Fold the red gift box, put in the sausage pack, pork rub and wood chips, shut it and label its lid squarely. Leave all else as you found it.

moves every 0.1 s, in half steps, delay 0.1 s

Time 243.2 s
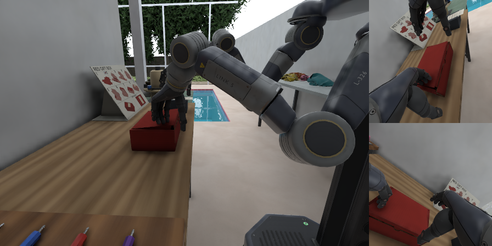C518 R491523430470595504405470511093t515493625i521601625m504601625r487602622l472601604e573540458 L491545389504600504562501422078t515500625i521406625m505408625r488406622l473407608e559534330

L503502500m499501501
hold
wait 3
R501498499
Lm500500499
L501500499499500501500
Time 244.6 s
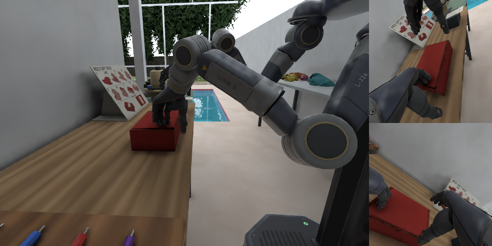C518 R491523430470595504405470511093t515493625i521601625m504601625r487602622l472601604e573539458 L491546389502600502562500422077t515500625i521406625m504408625r488406622l473407608e560534330

L504520502499498501500
Lm500498501
L503510500e499498496
L503510500497500497500m501498501e497496494
Lm501497501
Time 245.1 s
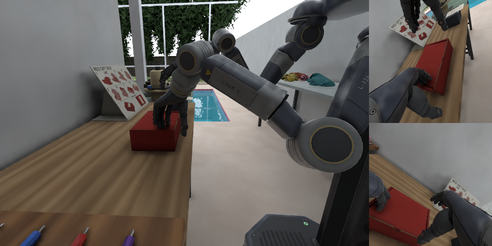C518 R491523430470595504405470511093t515493625i521601625m504601625r487602622l472601604e573539458 L492548389500600502563502422077t515500625i521406625m504408625r488406622l473407608e562536330

hold
hold
R508508531500498506500t500506500i500492500m500492500r500492500l500494503 L503484500t500493500i500508500m500507501r500507500l500508501
R514516564500496508500t500511500i500488500m500488500r500488500l500491504e550528530 L497458500499502493500t500489500i500512500m500512501r500511500l500512501
R520524588500494508500t500510500i500489500m500488500r500488500l500490504 L476442501499506496500t500489500i500512500r500511500l500512501
R524526595501494510500t500509499i500489500m500488500r500488500l500491503 L455446499496512498500t500490500i500512500m500512499r500511500
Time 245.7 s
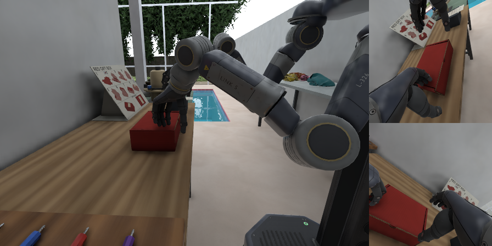C518 R492525436467594503406467510079t515499625i521593626m504594625r487594622l472596607e579543461 L491544388502600502563500422065t515494625i521414625m504414626r488412622l473415609e559533329

R524530598503494511500t500510500i500488500m500488500r500488500l500488501 L439458497494516497500t500490500i500507500m500506499r500511500l500506500
R524530598501494513500t500511500i500489500m500488500r500489500l500488501 L428466494493518498500t500491500i500505500m500506500r500505500
R524532598500494511500t500510500i500495500m500495500r500495500l500496500 L424472495493518498500t500499500m500501500r500504500
R527534598501494510500t500499500i500499500m499500500r500496500l500497500 L425472496494518500500t501489498i499509499m500506499l500501500
R531530597501494510500t501509499i500493499m500497500r500498500 L435476495494516500500t500496499i500503500m500502500
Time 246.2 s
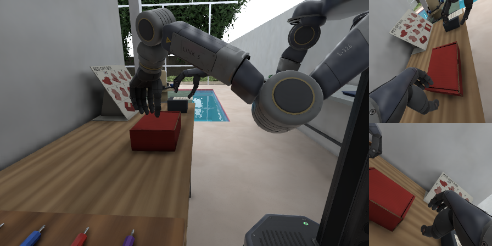C518 R498533463457590501410457504047t515515625i521577626m504577625r487578622l472580610e600551463 L474534387505600496550494414040t515480625i521425625m504425625r488425622l473424609e543515333

R536526596500492511500t500502500i500498500m500498500l500498500 L448480494496512501500t501484496i500507498m500505499
R538524596500492511500t501511498i500494499m500497499l500499500 L472488496t499504501i500497501m500499501
R541520596500494511500t500499500i500502500m500500501 L493496498499502501500
R543518595501494510500m500501500 Li500496501
R541520593501492510500t499496501
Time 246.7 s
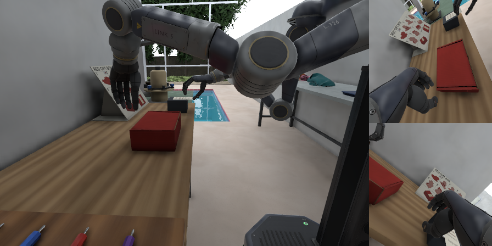C518 R507540490448585498415448499036t516522624i521572625m504575625r488576622l473578609e610553460 L462529387504600492542491410032t515476624i521429626m504428625r488427622l473424609e536501339

R541520593500492511500
R541520593500494511500
R536518579500494508500
R529514560500494506500
R517506533501498504500
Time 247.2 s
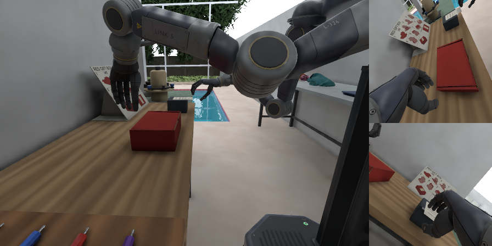C518 R517546514440580495421440493042t515518625i521575625m504576625r487576622l473578609e609552465 L462530387504600492542491410036t515479625i521428626m504427626r488427622l473424609e536502339

hold
R501500499500500500500
hold
hold
hold
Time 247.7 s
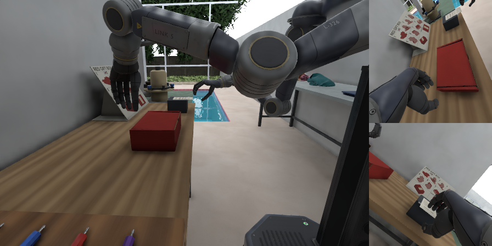C518 R519547519438579494422438492042t515518625i521575625m504576625r487576622l473578609e608551467 L462530387504600492542491410036t515479625i521428626m504427626r488427622l473424609e536502339

hold
hold
R500498497 L500500497
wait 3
R482502501 L503498497
R462506503
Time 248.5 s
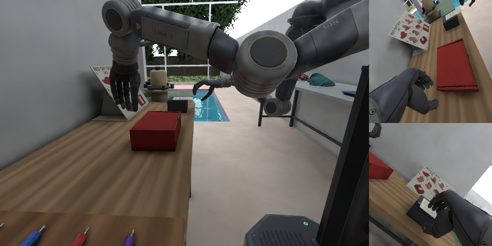C518 R518547519438579494422438493042t515518625i521575625m504576625r487576622l473578609e608551467 L462530386504600492542491410036t515479625i521428626m504427626r488427622l473424609e536501339

R459506503
R463502502500502500500
R467500501
R472500499
R483498500
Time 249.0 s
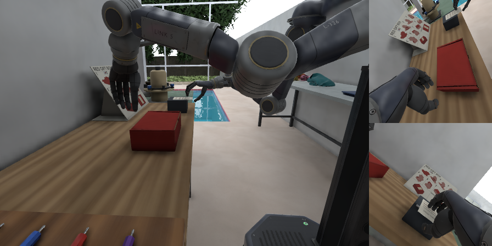C518 R508549520439579494422438493042t515518625i521575625m504576625r487576622l473578609e604550471 L462530386504600492542491410036t515479625i521428626m504427626r488427622l473424609e536502339

hold
hold
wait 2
Rt500505500i500497500m500496500r500496500l500497500
Rt500506500i500496500r500495500l500496500
Rt500506500i500496500m500495500r500495500l500496500
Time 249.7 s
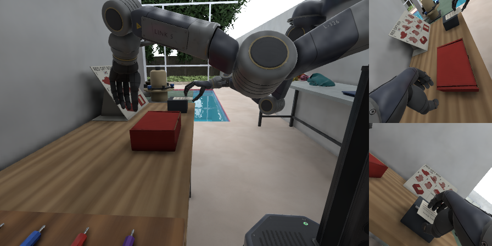C518 R506549520439579494422438493038t515521625i521573625m504574625r488574622l473576609e603549472 L462530386504600492542491410036t515479625i521428626m504427626r488427622l473424609e536502339

Rt500505500i500496500m500495500r500495500l500496500
Rt500505500i500496500m500496500r500495500l500495500
Rt500505500i500496500m500495500r500495500l500495500
Rt500505500i500496500m500496500r500495500l500495500
Rt500505500i500496500m500495500r500495500l500495500
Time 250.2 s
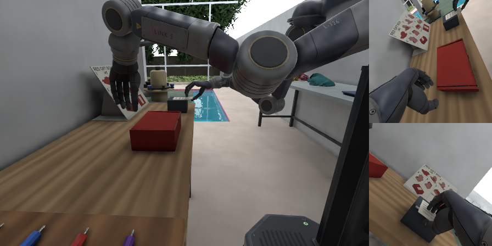C518 R506549520439579494422438493022t515529625i521567625m504566625r488566622l473569609e603549472 L462530386504600492542491410036t515479625i521428626m504427626r488427622l473424609e536502339

Rt500505500i500496500m500495500r500495500l500495500
Rt500505500i500496500m500495500r500495500l500495500
Rt500505500i500496500m500495500r500495500l500495500
Rt500505500i500496500m500495500r500495500l500494500
Rt500505500i500496500m500495500r500495500l500494500
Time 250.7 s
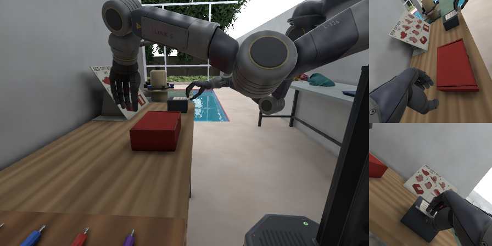C518 R506549520439579494422438493008t515537625i521560625m504559625r487558622l473561609e603549472 L462530386504600492542491410036t515479625i521428626m504427626r488427622l473424609e536502339

Rt500505500i500495500m500495500r500495500l500494500
Rt500501499i500495500m500500499r500496500l500495500
Rt500505498i500499499m500498498l500498500
Rt501510496i500497498m500497498r500498499
Rt501515495i500494497m500496499r500498499
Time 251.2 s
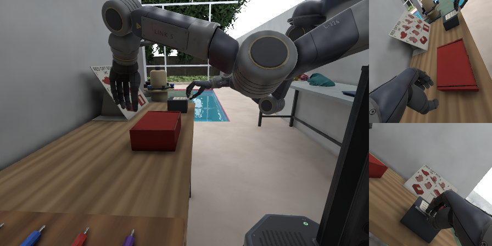C518 R506548520438579494422438493002t515540624i521558625m504557625r487553622l473554610e603549472 L462530386504600492542491410036t515479625i521428626m504427626r488427622l473424609e536501339

Ri500492497m501495498r501497498
Rr501496498
Ri499492497
Rm500494498
hold
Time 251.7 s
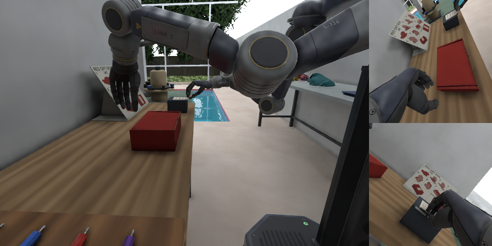C518 R506548520438578495422438493000t515544623i521557625m504557625r487553622l473554610e603549472 L462530386504600492542491410036t515479625i521428626m504427626r488427622l473424609e536502339

hold
L503498500
hold
R503500500
R503490500e504498510
R504478499
R504466499
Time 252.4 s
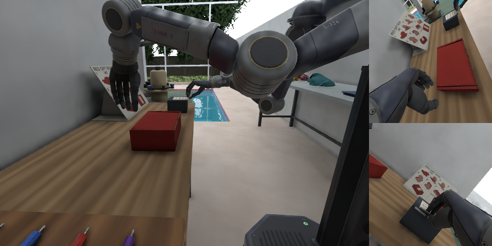C518 R506547520438579494422438493000t515544623i521557625m504556625r487553622l473554610e604549472 L462530386504600492542491410036t515479625i521428626m504427626r488427622l473424609e536502339

R506456500
R507446499t501508497m500497498r500501500
R509440497
R510432499
R514430498
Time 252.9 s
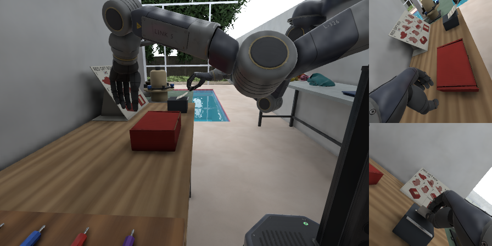C518 R507535520438579494422438493000t515545623i521556625m504555625r488551620l473554610e602548476 L462530386504600492542491410036t515479625i521428626m504427626r488427622l473424609e536502339

R517434498
R516446499
R510468499
hold
hold
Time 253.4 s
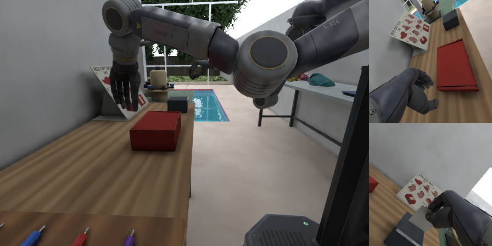C518 R510520520439579495422438493000t515545623i521556625m504555625r488551621l473554610e599545482 L462530386504600492542491410036t515479625i521428626m504427626r488427622l473424609e536502339

hold
R492500469
R482502440500500503500
R475502419
R473502407500502503500
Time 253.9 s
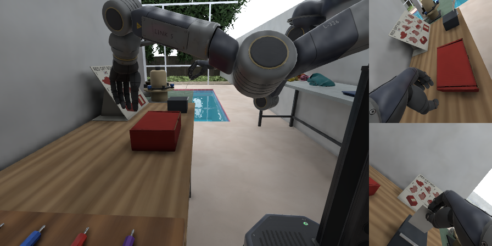C518 R508521514438578494422438493000t515545623i521556625m504555625r488551621l473554610e600546479 L462530387504600492542491410036t515479625i521428626m504427626r488427622l473424609e536502339

R472502403500502503500
R470504404500500506500
R472504406
R472504406500502503500
R470502404498502504500
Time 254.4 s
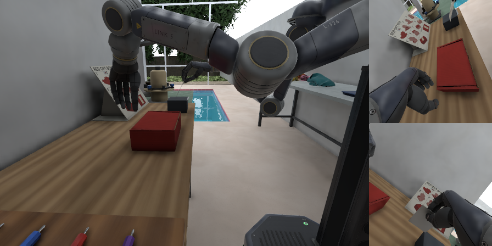C518 R500522488436576495424435494000t515545623i521556625m504555625r488551621l473554610e603550467 L462530386504600492542491410036t515479625i521428626m504427626r488427622l473424609e536502339

R472502403500500506500
R472504406
R472504406500502503500
R472504406498502504500
R472504406500500506500
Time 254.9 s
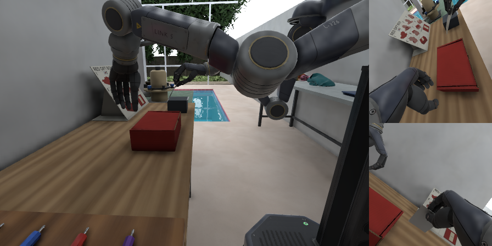C518 R491523462433574495426433495000t515545623i521556625m504555625r488551621l473554610e604552461 L462530386504600492542491410036t515479625i521428626m504427626r488427622l473424609e536502339

R472504406
R472502406500502503500
R472502406498502504500
R473502410500502506500
R477504423
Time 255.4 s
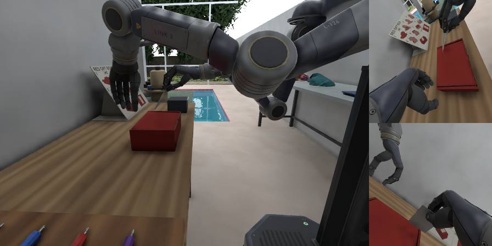C518 R482524436431572496428431496000t515545623i521556625m504555625r488551621l473554610e598551458 L462530386504600492542491410036t515479625i521428626m504427626r488427622l473424609e536502339

R483502439500500503500
R491500467
hold
hold
Rt501507497i500492497m500496498
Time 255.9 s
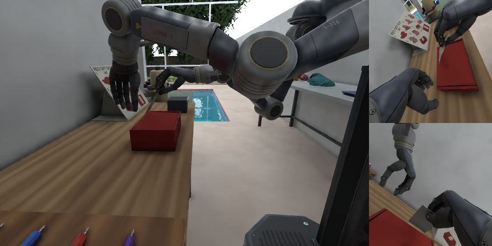C518 R478525423429571496429429496000t515545623i521556625m504555625r488551621l473554610e593549455 L462530386504600492542491410036t515479625i521428626m504427626r488427622l473424609e536502339

R503498500
hold
R500510500 L505504514
R499530501500498500500 L509510538
R506544503500496500500 L514518564
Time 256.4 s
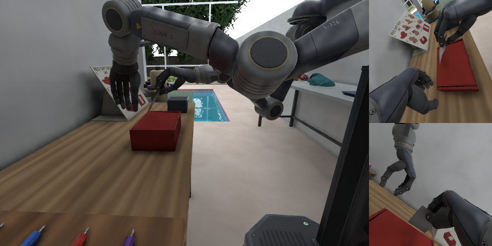C518 R478526423429571496429429496000t516544623i521555624m504555625r488551621l473554610e593549455 L462530387504600492542491410036t515479625i521428626m504427626r488427622l473425609e536502340

R524546505 L518526580
R534548504 L520530583
R531548504 L520530577e502506534
R523548501 L517532564
R514548500 L514532550
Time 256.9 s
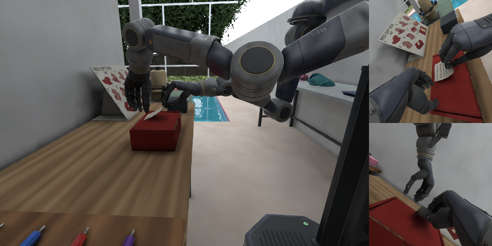C518 R483539424429571495430429495000t516544623i521555624m504555625r488551621l473554610e604552454 L466537407504600492542491410036t515479625i521428626m504427626r488427622l473425609e536505349

R507534499 L512522533
R504514499 L507508516
hold
hold
R501500499
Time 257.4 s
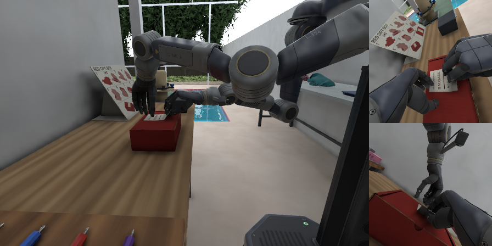C518 R485546424429571495430429495000t516544623i521555624m504555625r488551621l473554610e609553454 L468542415504600492542491410036t515479625i521428626m504427626r488427622l473425609e537506353

R502500496
R503500492500502500500
R503500489500504500500 L503510500
L503532503
L503536506
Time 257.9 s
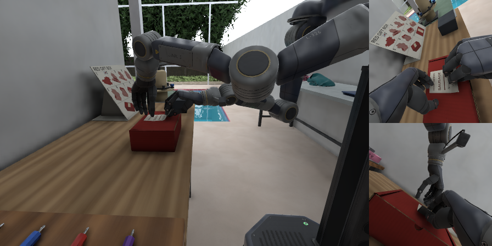C518 R485546423429571496429429496000t515544623i521555624m504555625r488552621l473554610e609553454 L468543415504600492542491410036t515479625i521428626m504427626r488427622l473425609e537507353

L503518503
hold
Li500498500
hold
Li500497501m500497501
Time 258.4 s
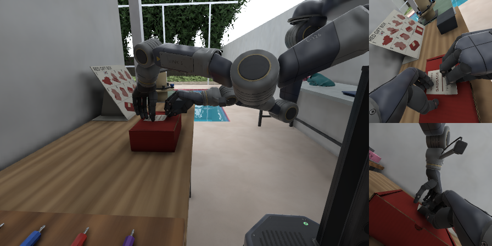C518 R485546422429571496429429496000t515544623i521555624m504555624r488552621l473554610e609553454 L468547416503600492542492410035t515479625i521429625m504429625r488427622l473425609e538508354

hold
Li500496501
Lm500497501
R501498501t500508498r500498499 Lm500497501
Li500496501m499496501
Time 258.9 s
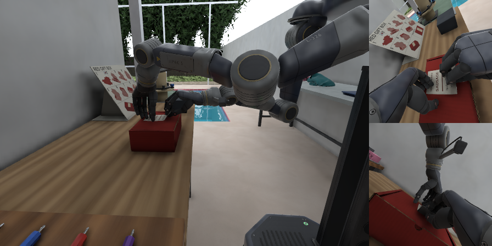C518 R485546422429571496429429496000t516544623i521555624m504555624r488552621l473554610e609553454 L468547416503600493542492410035t515479625i521429625m504429625r488427622l473425609e538508354

R501500501 Li500495501
hold
hold
R501498501t500504499i499496499m500498500r500499500
R501494501t500499500i500499500m500499500r501500500 Lm500497501
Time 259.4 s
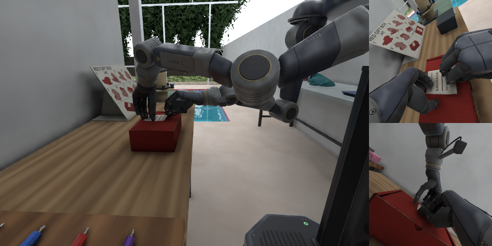C518 R485546422429571496429429496000t515544624i521555624m504555625r488551620l473554610e609553454 L468547416503600493542492410036t515479625i521429625m503427625r488427622l473425609e538508354

Rt500498500i500501500m500502500r500502500l500502500 Li501494501
Rt500497500i500503500m500503500r500504500l500503500 Li501494500
Rt500497500i500505500m500505500r499505500l500505500 Lm501497501
R504498502t499489500i500509500m500508500r500509500l500508500
R518498502t499486500r500510501
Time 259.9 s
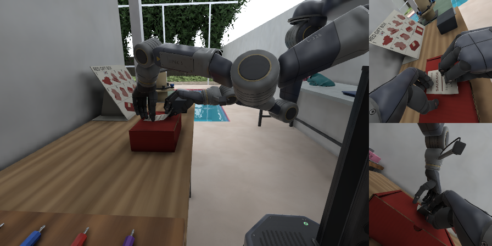C518 R485545422429571496429429496002t516541624i521558625m503558625r488554620l473557610e609553454 L468547416503600493542492410037t515479625i521427625m504427625r488427622l473425609e538508354

R537498504t498486500i500503501r500508501l500507500 Lm500497501
R547496503t499494500l500505500
R548492501t500500501 Li499497501
R540480501t500501501 Li499498501
R525470501
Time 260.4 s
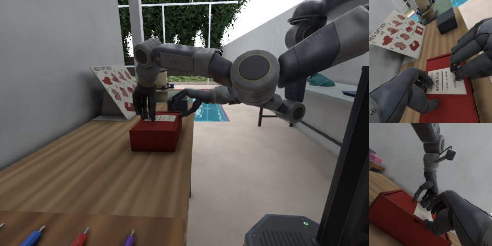C518 R494544423429571496429429496022t515528624i521564626m503564625r487565621l473567610e617553454 L468547416503600493542492410037t515479625i521426625m504427625r488427622l473425609e538508354

R511478500i500501500
R504492499 Li500499501
hold
Li500499500
R497500500
R479496501500498500500
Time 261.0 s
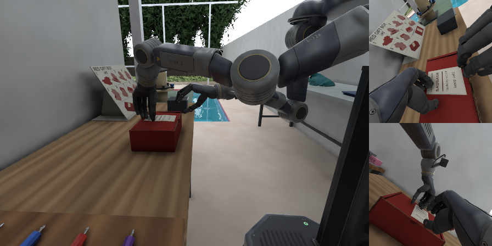C518 R498540423429571496429429496021t515529625i521565626m503564625r487565621l473567610e619553454 L468547416503600493542492410038t515479625i521427626m504426625r488427622l473425609e538508354

R455492502 Lm500499501
R436492502500496500500 Li500499500
R431494502500494500500
R442506503 Li500499500m499500501
R458522502 Li500499500
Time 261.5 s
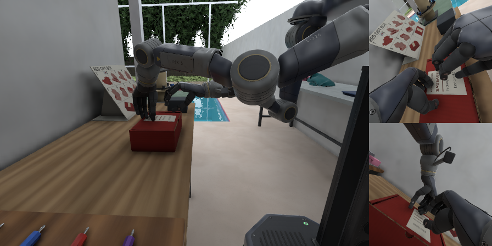C518 R485539423430571494429430494021t515529625i521565626m503564625r487565621l473567610e606552454 L468547416503600493542492410037t515479625i521427625m504427625r488427622l473425609e538508354

R475532499499498501500
R487534498 Lm500499501
R506522500 L497508494499500499500
R520508498t500499500 L493508496
R527504497 L490506495499502499500i500500501
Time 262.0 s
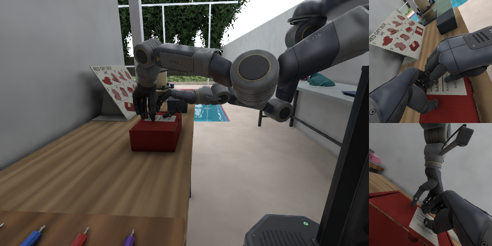C518 R478546424429570493430429493018t515532624i521565626m503564625r487565621l473567610e603552454 L468547417503600493541492409037t515479625i521427625m504428625r488427622l473425609e538508354

R528502498t500496500 L490506495
R527502499t500495501 L492508497
R526498498t500494501 L492504497497500500500
R518474499501500499500t500494501 L493480490
R511448509500500497500t500494501 L501454480500498500500i499497500m500497501
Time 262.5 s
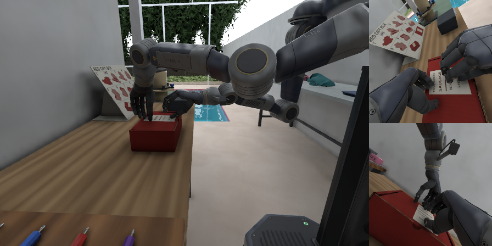C518 R486546423429570493430429494019t515531624i521565626m503564625r487565621l473567610e610553454 L466547416503600493540492409036t515479625i521429626m504428625r488427622l473425609e537505356

R514444541499498487500t500499500 L518448455503490500500i500499500m500500499
R526458571496496476500t500502500 L539464428506482500500i500500499m500501499
R533468587497494470500e472494523 L549478412507478499500
R534474594497492467500 L552482407509476497500i500501500
R531476600495492466500 L552484404509474497500e546554423
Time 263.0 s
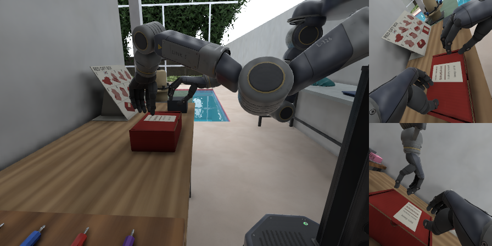C518 R491535437442581490420441493022t515528625i521565626m503564625r487565621l473567610e606552457 L472537402504600497550495414037t515479625i521427625m504427625r488427622l473425609e540513342

R533478599492492466500 L552486404509474497500
R533478599494492464500 L552486404509476497500
R533478599495494466500 L554484405507476499500
R533478599495494466500 L554484405507476499500
R533480596495494466500 L551486405509476497500
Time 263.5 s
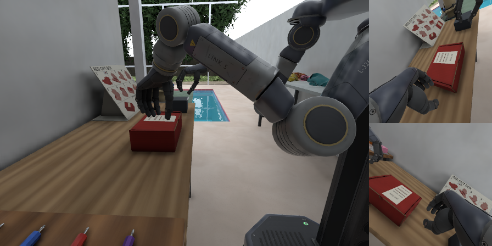C518 R501529464470594482406468489021t515529625i521565626m503564625r487565621l473567610e591547468 L485533376504600506569502428037t515479625i521428626m504427625r488427622l473425609e555527324

R529482583497494470500 L551486405509474497500
R522486567496494476500 L552486404509474497500
R514492539498498486500 L554486402509476497500
R507496513500500494500 L552484404507476499500
L554484405507476499500e544512477
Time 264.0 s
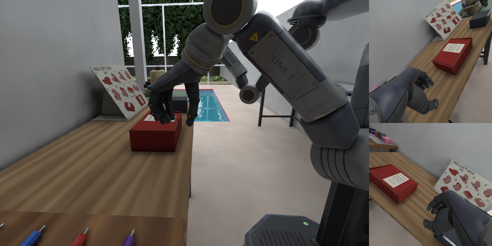C518 R508525483494597478402491485021t515529625i521565626m503564625r487565621l473567610e581537482 L499529351502599515585506447037t515479625i521428626m504427625r488427622l473425609e570536317

L552486407509476497500
L545488419507480499500
L534490437504484499500
L521494464501490499500
hold
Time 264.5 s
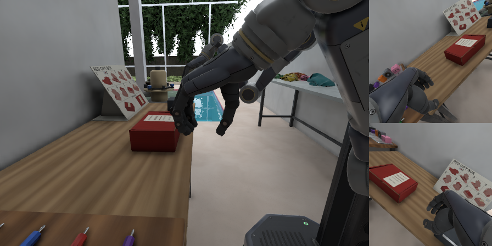C518 R508525483495597478401491485021t515529625i521565626m503564625r487565621l473567610e580537482 L511526328499598522594509466037t515479625i521428626m504427625r488427622l473425609e580539313

L501498499500500500500
hold
hold
hold
hold
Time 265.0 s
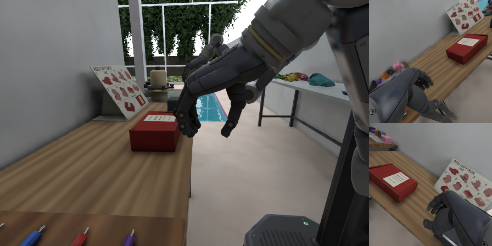C518 R508525483495597478401491485021t515529625i521565626m503564625r487565621l473567610e580537482 L512525327499597522594509468037t515479625i521428626m504427625r488427622l473425609e581539313

hold
hold
hold
hold
hold
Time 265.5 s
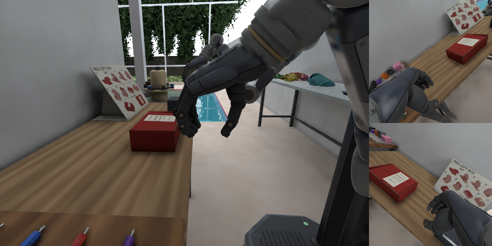C518 R508525483495597478401491485021t515529625i521565626m503564625r487565621l473567610e580537482 L512525327499597522594509467037t515479625i521428626m504427625r488427622l473425609e581539313

done
